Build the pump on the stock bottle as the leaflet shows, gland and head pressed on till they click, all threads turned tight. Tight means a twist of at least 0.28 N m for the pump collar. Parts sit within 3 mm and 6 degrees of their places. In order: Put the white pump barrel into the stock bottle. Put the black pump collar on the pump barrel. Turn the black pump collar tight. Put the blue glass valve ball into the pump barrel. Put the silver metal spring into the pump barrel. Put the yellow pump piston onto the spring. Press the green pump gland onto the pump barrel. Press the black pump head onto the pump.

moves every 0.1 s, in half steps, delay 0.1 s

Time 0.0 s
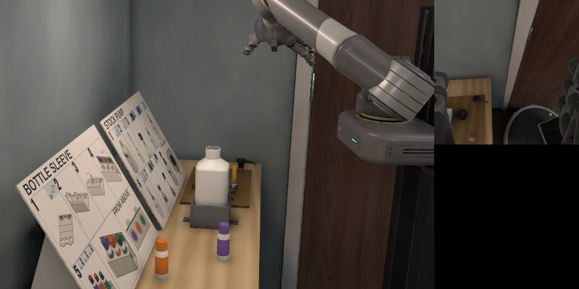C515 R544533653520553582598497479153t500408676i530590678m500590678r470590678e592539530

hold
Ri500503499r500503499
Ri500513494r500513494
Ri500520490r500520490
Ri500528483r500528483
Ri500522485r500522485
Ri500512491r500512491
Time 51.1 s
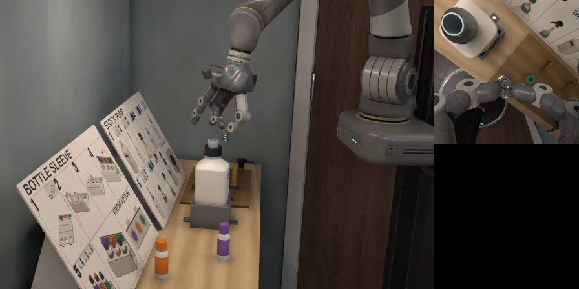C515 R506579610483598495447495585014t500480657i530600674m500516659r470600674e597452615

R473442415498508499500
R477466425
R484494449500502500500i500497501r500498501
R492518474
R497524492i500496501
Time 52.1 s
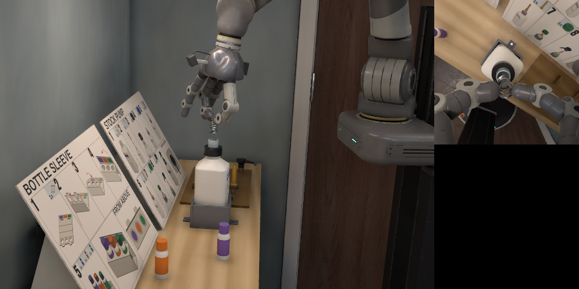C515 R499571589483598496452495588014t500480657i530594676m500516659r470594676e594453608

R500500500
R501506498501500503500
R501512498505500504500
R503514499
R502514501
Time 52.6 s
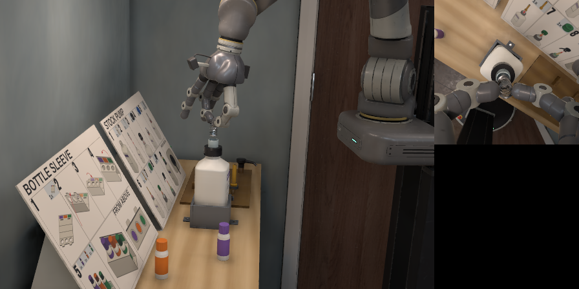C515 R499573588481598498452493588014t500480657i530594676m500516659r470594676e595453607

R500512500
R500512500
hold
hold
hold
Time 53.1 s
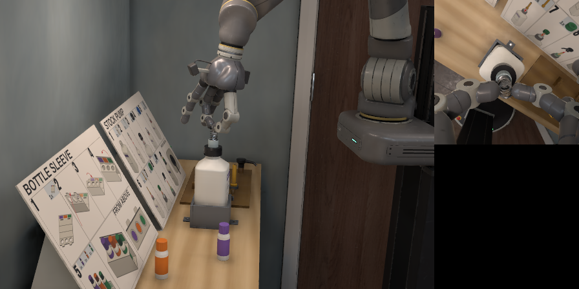C515 R499575588481598498452493588014t500480657i530594676m500516659r470594676e593454605

R500510500
R500520500
R499522502
R499518502
R502512501
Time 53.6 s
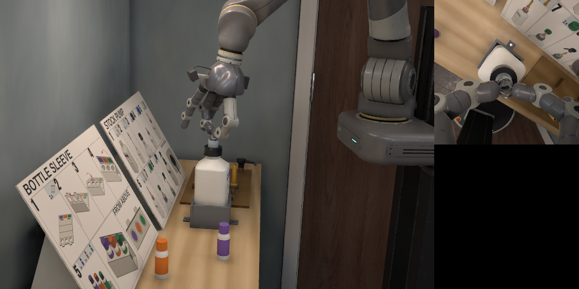C515 R499579588481598498452493588014t500480657i530594676m500516659r470594676e592454604

hold
hold
hold
Rt500503499m500494498
Rt500499500m500499500
Rt500498500m500501500
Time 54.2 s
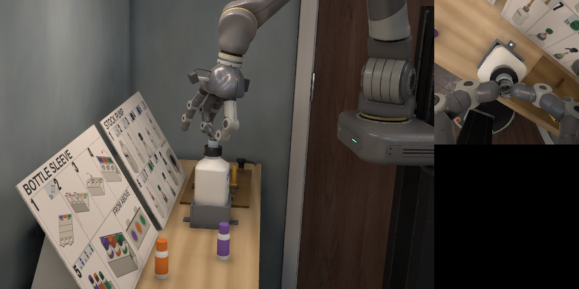C515 R499580588481598498452493588014t500479658i530594676m500517660r470594676e591455603

R500496500t500497500m500503500
R501482503t500497499m500504499
R503468512t500495500i500509496m500506499r500509496
R513472543t500497500i500516492m500505500r500519490
R524486577500502500500i500521488r500523486
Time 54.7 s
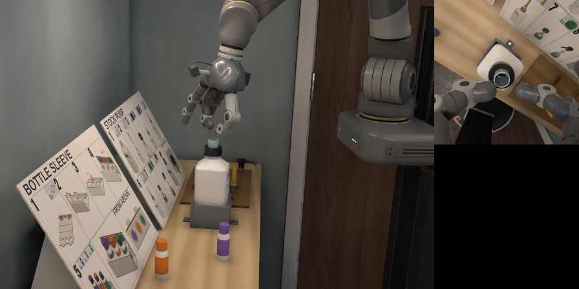C515 R500576591481598498452493587024t500474657i530599674m500522659r470599675e593454606

R531506605500504500500i500519488r500519487
R535526620501506498500i500514490
R535544620501506498500i500508493r500507494
R534552617501506498500i500504496
R534558613i500503497
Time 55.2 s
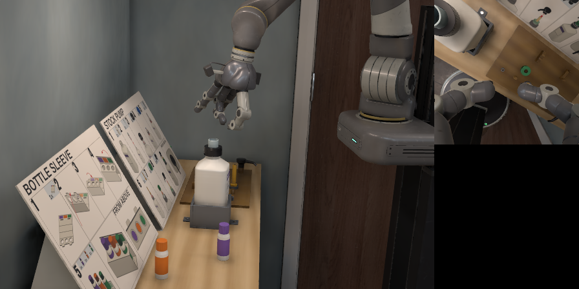C515 R509582621481598498456493589028t500473657i530621660m500524660r470622659e598451618

R530564607500504500500i500503497r500503497
R524570591502506501500i500503497
R518574575i500503497e420524474
R511566552i500503497r500504496e421526475
R502554523i500503497e440524492
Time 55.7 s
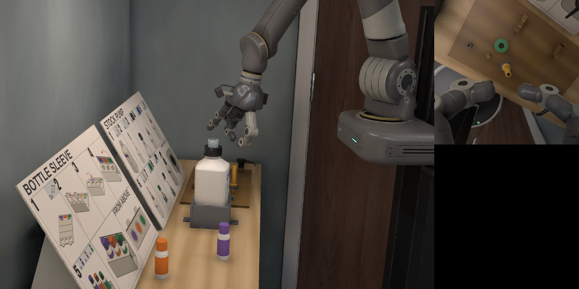C515 R516601646482598499459494591028t500473657i530619662m500524660r470622660e584455616

R499534506500502500500i500503497
Ri500507494
Rr500503497
Ri500508493
R500500500t500501500i500503497
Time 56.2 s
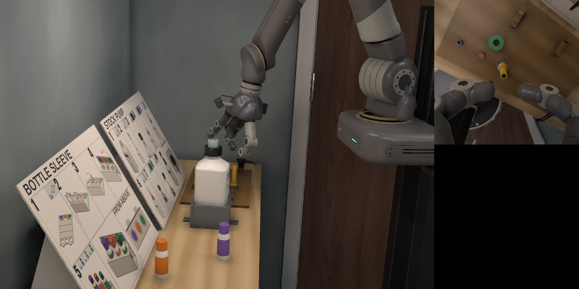C515 R516607648482598499460494591028t500473657i530623659m500524660r470622660e575458615

R498512499m500499500r500503497
R498526499t500503499i500498501m500496498r500502498
R496542500t500504500i500500499m500496500r500504497
R493552501t500502500i500500501m500498500r500504497
R496548500t500504499i500497503m500494498r500500499
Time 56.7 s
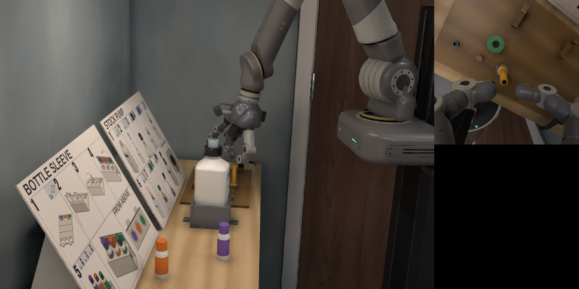C515 R515614647482598499460494591022t500476657i530623658m500521659r470622659e570460616

R498534499t500499500i500501500m500499500r500502498
R500518500t500502499i500497502m500495499r500499500
Rt500499501i500502498m500502502r500505495
Rt500502500i500499500m500497500r500503497
Rt500501501i500503498m500502502r500505496
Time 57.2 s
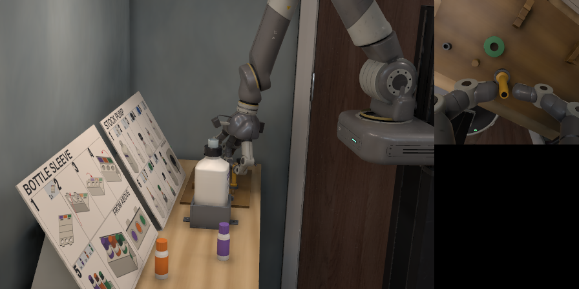C515 R515620648482598499460494591017t500477657i530622659m500518659r470619662e562464619

Rm500500501r500506495
Rt500505501m500496501
Rt500505500
Rt500505500m500495500
Rt500501500m500498500
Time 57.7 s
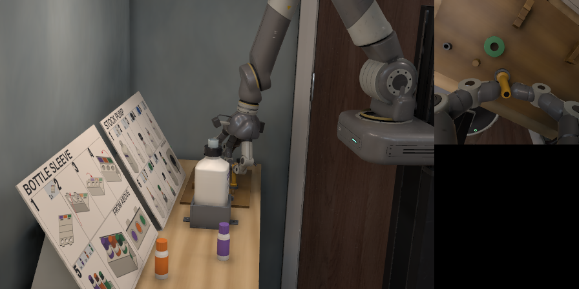C515 R515620648482598499460493591010t500482658i530625657m500515661r470624658e562464620

Rt500501498i500499501m500496497r500499500
Rt500504497i500495504m500491495r500496504
R500490500t500506496i500491507m500488493r500493506
R500474500i500492506m500490495r500492506
R500454496t500507497i500492506m500490495r500492506
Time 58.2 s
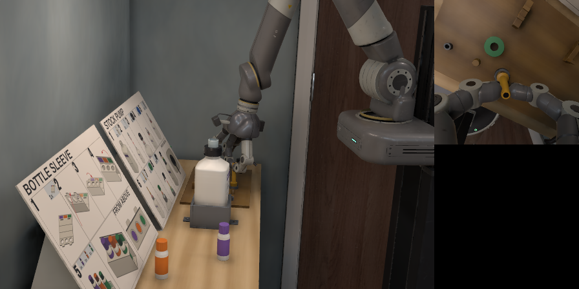C515 R515619648482598499460494591007t500482657i530618663m500512659r470619662e563464619

R498438490i500492505r500492506
R494426475i500492505r500492505
R489420457i500492505r500492505e583466492
R484416444i500492505r500492505e589466517
R481414436501502498500i500492505r500492505e584472528
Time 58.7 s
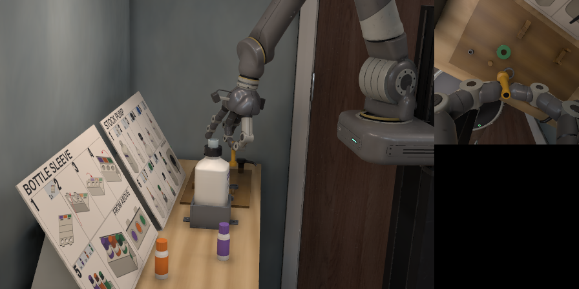C515 R513599640481598499460493591007t500483657i530606670m500513659r470607670e580456614

R478412428i500491504r500492504e573480527
R476412418500502500500
R475412411500502500500i500495502
R475414407501502498500r500496501
R475420402499502497500
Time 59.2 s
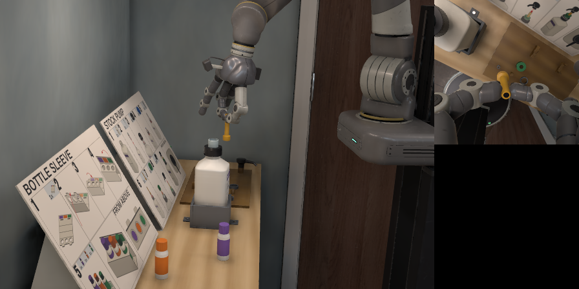C515 R507575619481598500462493592007t500483657i530596675m500513659r470598675e600451621

R472426399498502499500
R472436399498502499500
R477460408
R481486423
R486510454500500500500
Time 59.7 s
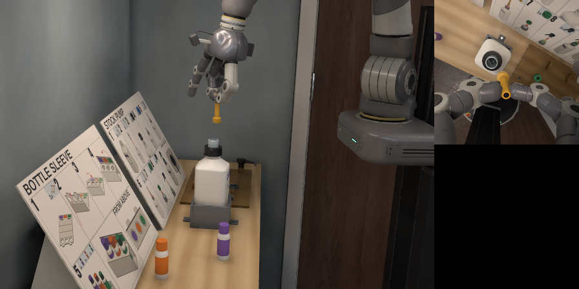C515 R500559593482598500464493593007t500483657i530595676m500513659r470594676e600451618

R495526482
R500524496
R500514500
R500508500
hold
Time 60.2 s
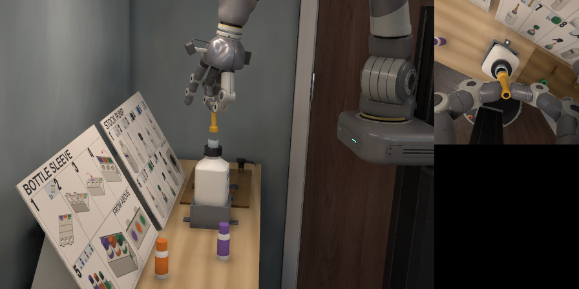C515 R499564589482598500464493593007t500483657i530595676m500513659r470594676e596452613

R500502500
hold
hold
hold
R501508498502500501500
R502516496504500502500
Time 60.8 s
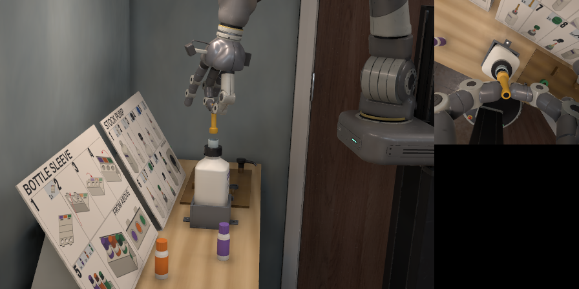C515 R499565589482598500464493593007t500483657i530595676m500513659r470594676e596452613

R501518498
R500514500
R502514501
R502514501
R500518500
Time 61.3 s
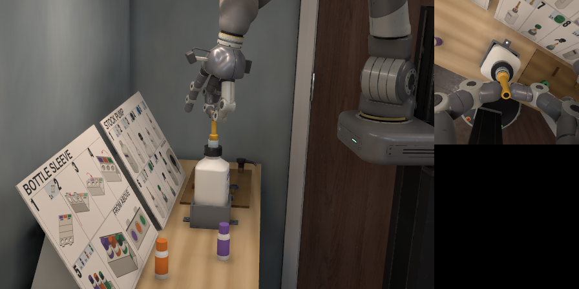C515 R499569588482598502464492593007t500483657i530595676m500513659r470594676e595452611

R500524500
R500526500
R499524502
R499518502
R500510500
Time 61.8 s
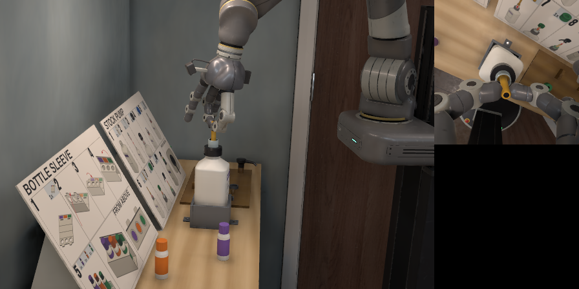C515 R499576588482598502464492593007t500483657i530595676m500513659r470594676e592453608

hold
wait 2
Rt500503499m500495498
Rt500499500m500499500
Rt500498500m500501500
R500498500t500497500m500502500
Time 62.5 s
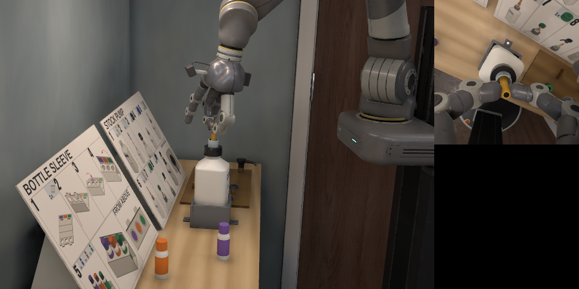C515 R499576588481598502464492593009t500482658i530595676m500513660r470594676e591454608

R500484500t500497499m500504499
R501466503t500492500i500508496m500509500r500509496
R501450507500502500500t500487500i500519490m500515500r500519490
R501444516501504498500i500520488
R505464537500508496500i500518488r500516489
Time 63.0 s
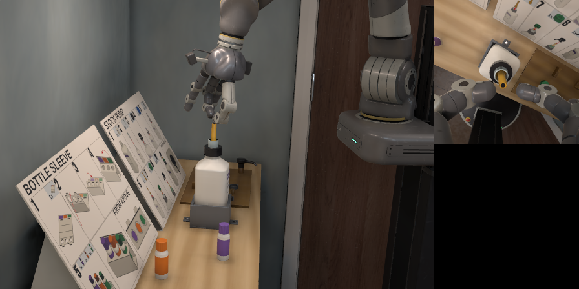C515 R499568589481598502465492593030t500472657i530608670m500525660r470607670e595452611

R507496561498514495500t500497501i500512491r500513490
R509532581496522494500i500508493r500511492
R509560590495530491500i500504496
R509578590496532489500i500503498r500503498
R508584587497532492500e447516471
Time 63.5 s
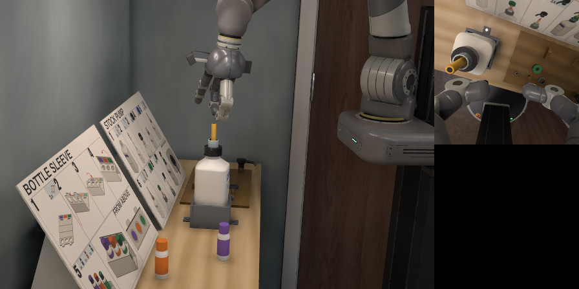C515 R502574609488599502484496599040t500467658i530623658m500530660r470624658e594452614

R510588582497532492500
R510592578498532490500
R508596574500532491500
R507598570501530494500r500501499
R507594556500524496500
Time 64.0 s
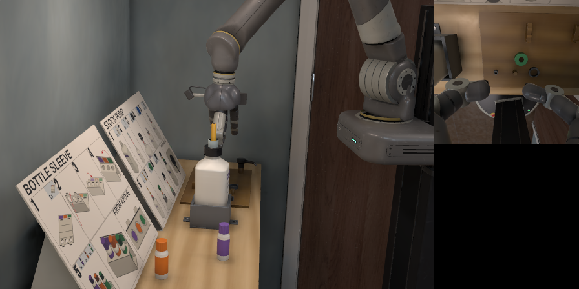C515 R504600631498600502514499599040t500467658i530625657m500530660r470624658e574460607

R505588542500518496500
R502568525
R500544509501502503500
R502520501
hold
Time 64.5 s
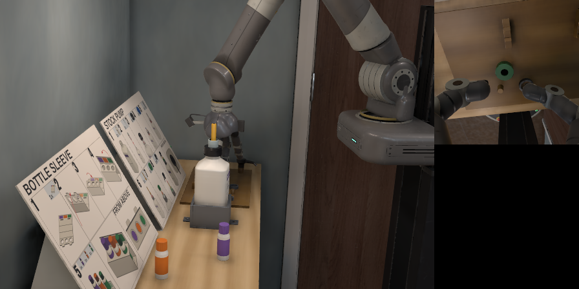C515 R505619639501600501526498597040t500467658i530625657m500530660r470623658e556470608

R501500498500500500500
hold
R500502500
R500516500
R500532500
R500548500
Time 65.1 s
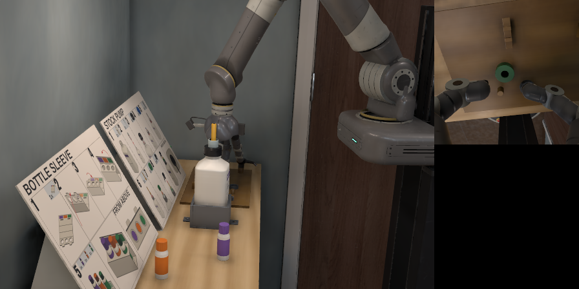C515 R506622639501600501525498597040t500467658i530625657m500530660r470623658e554471608

R499554502
R499544502
R500526500
R503512499
hold
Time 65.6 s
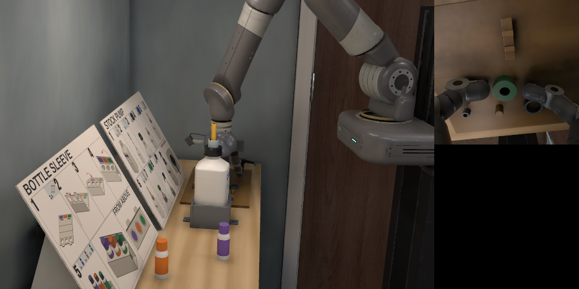C515 R505633639501600502525498597040t500467658i530625657m500530660r470623658e546478610

hold
hold
Rt500506499m500495500
hold
Rt500505500m500495500
Rt500503500m500495500
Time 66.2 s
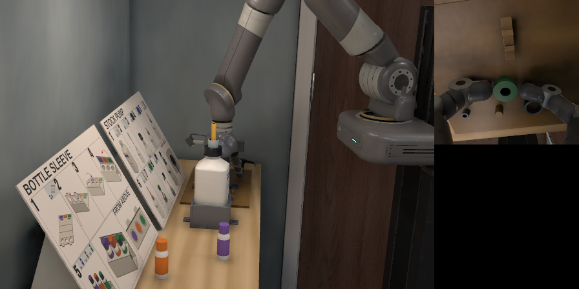C515 R506633639500600502525498597032t500471658i530625657m500526660r470623658e546478610

Rt500502500m500495500
Rt500498500m500499500
Rt500505497i500497503m500490495r500499500
R500498500t500512494i500493506m500480489r500496503
R498482499t500517491i500493506m500474484r500493506
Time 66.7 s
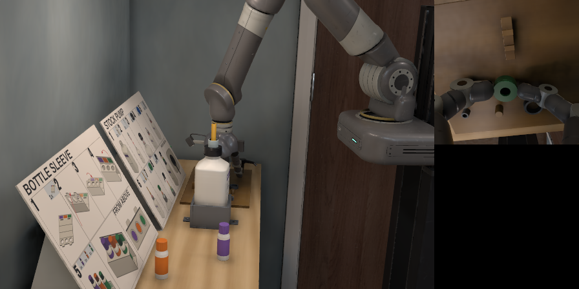C515 R506633639500600501525498597026t500473657i530624658m500522659r470621660e546478611

R498460499i500492506m500476486r500493505
R500430491500496500500t500518492i500492506m500474486r500495504
R499406482500492500500i500492506r500495503
R496390470501486498500i500492505r500494504
R496384456501482498500i500492505
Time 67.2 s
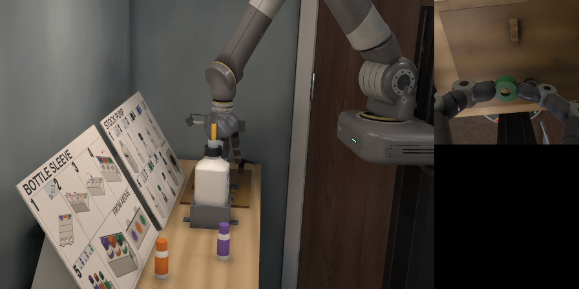C515 R505615636500600501521499598024t500475657i530611668m500522659r470610669e557469608

R494384446501480498500i500492505m500473484r500494504
R493386439501480498500i500492505
R492390432501480498500
R492394428499480497500
R490396422499480497500i500499500r500501499
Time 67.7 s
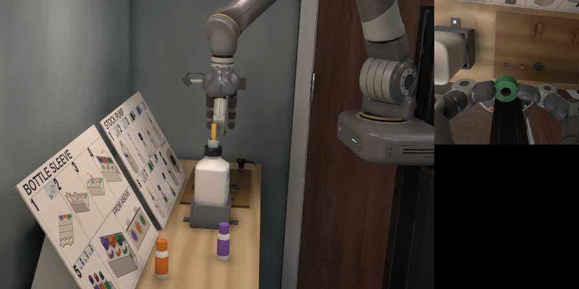C515 R503583620499600502503498600023t500475657i530600675m500522659r470603673e581457608

R490400418501478498500
R488408411501480498500i500499500r500500499
R489418409499482497500i500497501r500498501
R490446416499486497500r500496502
R493478430501492498500i500497501r500495503
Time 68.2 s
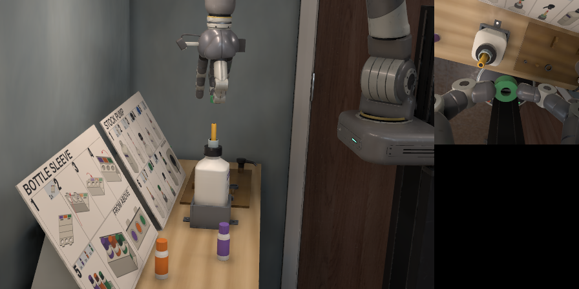C515 R500558597499600502485498599023t500475657i530597675m500522659r470603673e592453610

R493510457
R498528481
R500524496
R500514500
R500508500
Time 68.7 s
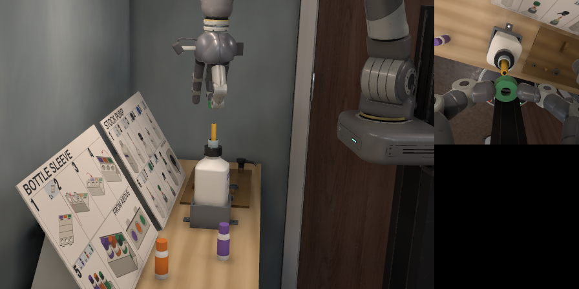C515 R499561589500600502482498598023t500475657i530595676m500522659r470598675e589455606

R500504500
hold
hold
R500520500498500499500
R500538500496500498500
R500544500496500498500
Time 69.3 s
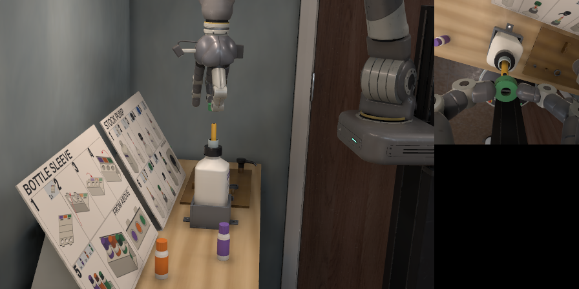C515 R499564589500600501482499598023t500475657i530595676m500522659r470598675e588455605

R503542499496500498500
R503530499
R500518500
R500514500
R500514500
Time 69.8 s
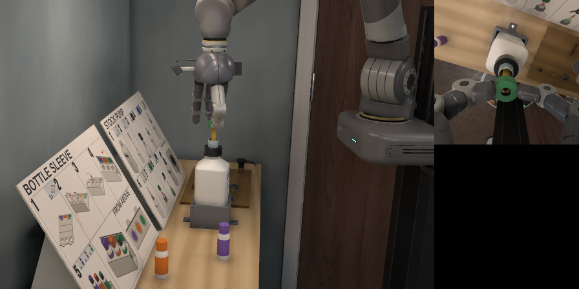C515 R499573589502600499482501598023t500475657i530595676m500522659r470598676e584457602

hold
hold
hold
hold
R500514500
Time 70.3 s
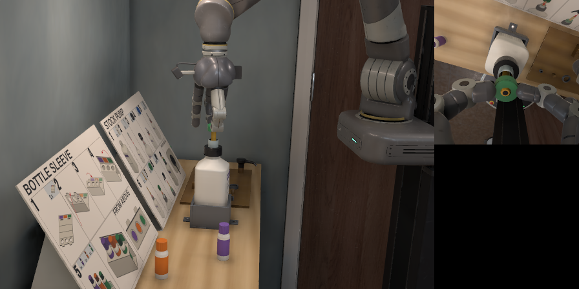C515 R499575589501600499482501598023t500475657i530595676m500522659r470598676e583457602

R500528500
R500530500
R499526502
R501522503
R500520500
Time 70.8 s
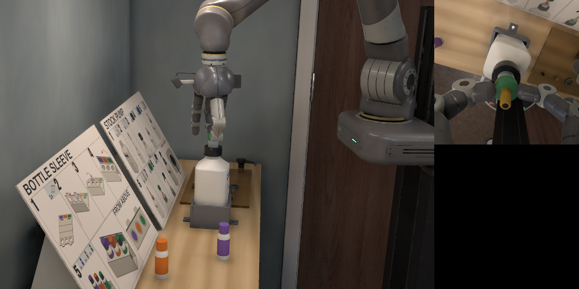C515 R499581588502600499482501598024t500475657i530595676m500522659r470598676e581459600

R500524500
R502526501
R502524501
hold
hold
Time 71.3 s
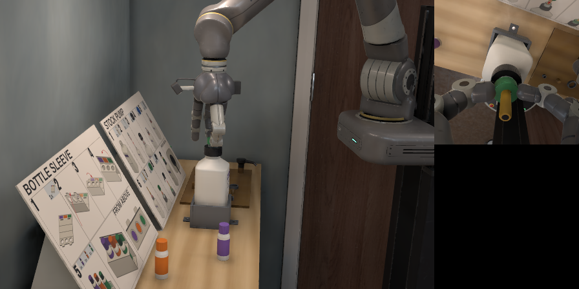C515 R499585588501600499483501598024t500475656i530595676m500522658r470598676e579460599

R500504500
R500494500
R500486500
R500488500
hold
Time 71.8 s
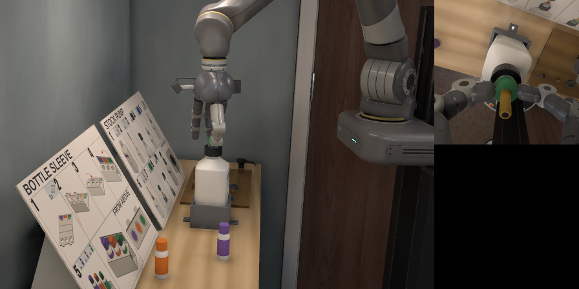C515 R499583589501600499482501598024t500475657i530595676m500521658r470598676e580459599

hold
hold
hold
hold
hold
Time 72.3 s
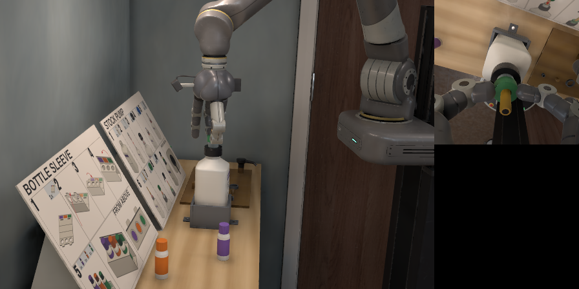C515 R499583589501600499482501598024t500475657i530595676m500521658r470598676e580459599

hold
hold
hold
R500494500505500503500
R497490501509500504500
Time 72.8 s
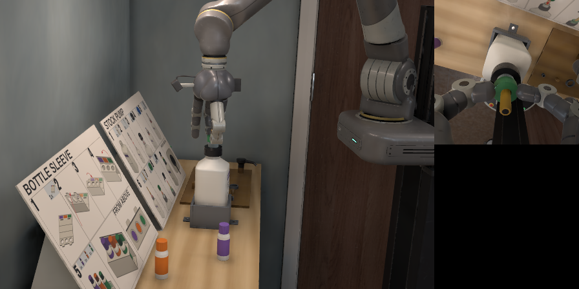C515 R499583588501600499482501598024t500475657i530595676m500521658r470598676e580459599

R500488500511500505500
R500488500513500506500
R500492500
R500496500
hold
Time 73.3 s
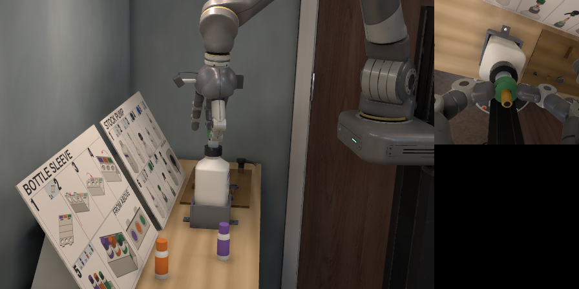C515 R499580589497600508483491598024t500475657i530595676m500521658r470598676e583458598

hold
hold
hold
hold
hold
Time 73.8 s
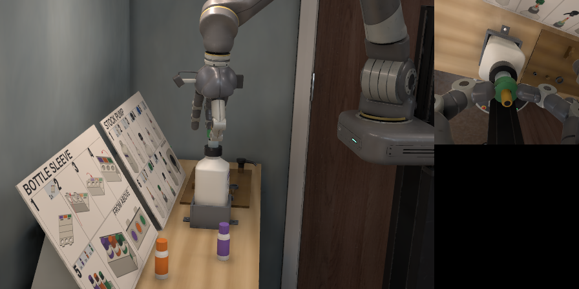C515 R499580589497600508483491598024t500475657i530595676m500521658r470598676e583458598

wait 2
R501504498
hold
R501504498
R502504501
hold
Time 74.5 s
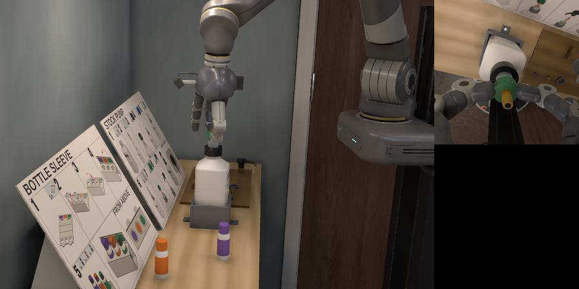C515 R499581588497600508483491598024t500475657i530595676m500521658r470598676e583459597

R500500500
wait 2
R500502500
R500504500t500517491m500473486
R500506500
R500506500
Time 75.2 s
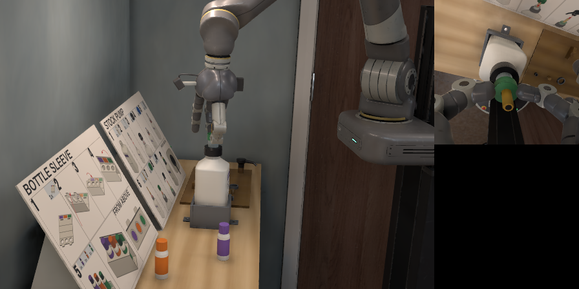C515 R499582588497600508482491598024t500475657i530595676m500522659r470598676e583459597

R500504500
R500502500
hold
hold
R500508500
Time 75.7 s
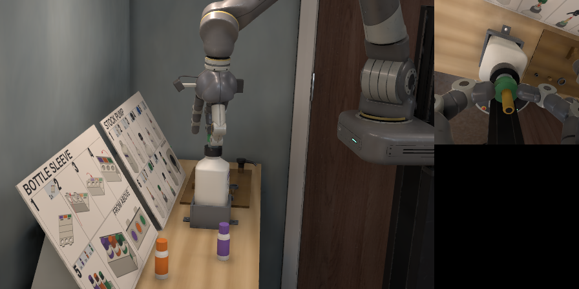C515 R499582588497600508483491598024t500475657i530595676m500522659r470598676e582459597

R500514500
R500516500
R500516500
hold
hold
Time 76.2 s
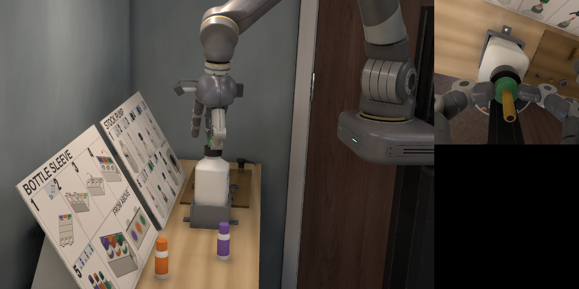C515 R499585588497600508482491598023t500475656i530595676m500522659r470598676e581460596

hold
hold
R499498502
R499488502
R500488500
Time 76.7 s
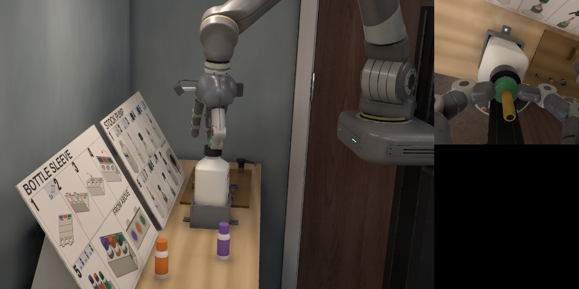C515 R499584588497600508482491598023t500475657i530595676m500522659r470598676e581460596

R503494499499500502500
R500498500
hold
hold
hold
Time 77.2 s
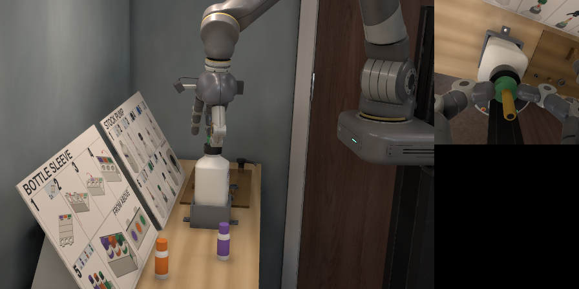C515 R499583589497600508483491598023t500475657i530595676m500522659r470598676e582459597

hold
hold
hold
R501504498
R501510498
